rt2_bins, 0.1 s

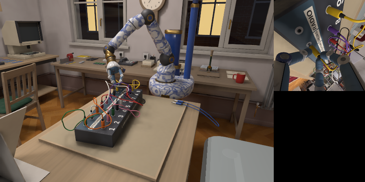R 480 -214 125, 56 47 -69, 52 45 73, 17, tips 0 -27 146, 9 5 146, -10 6 146. Base. Camera 1405 236 478, -88 -31 -36, -33 94 1

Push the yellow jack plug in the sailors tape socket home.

0 128 128 128 128 128 128 254 128 128 128 126 127 127 130 127 127 128 128 128
